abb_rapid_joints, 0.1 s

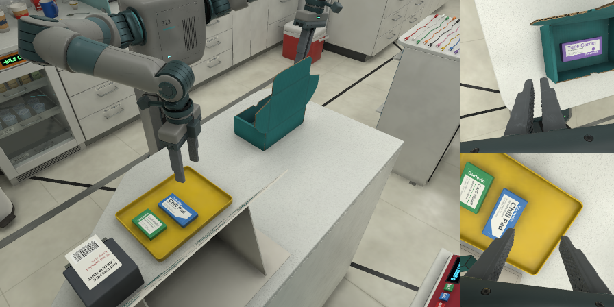R joints 120 44 -123 85 -68 81 6, 661 -361 111, -1 0 -100, -46 89 1, 71. L joints 118 48 -103 107 117 -80 61, 562 205 186, 1 -24 -97, 7 -97 24, 11. Torso joints 635. Base. Camera 1212 -675 718, -57 48 -67, 66 75 -2
T_ROB_R: MoveAbsJ [119.6,44.3,-123.4,85.3,-67.7,80.8,5.6], vmax, fine, tool0;
T_ROB_R: g_MoveTo 70.5;
T_ROB_L: MoveAbsJ [118.5,47.7,-103.0,107.1,117.1,-80.2,61.1], vmax, fine, tool0;
T_ROB_L: g_MoveTo 11.0;
Set_torso [635.2];
Set_base [0.0,0.0,0.0];

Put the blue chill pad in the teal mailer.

T_ROB_R: MoveAbsJ [118.1,45.0,-125.5,75.7,-67.4,81.5,16.4], vmax, fine, tool0;
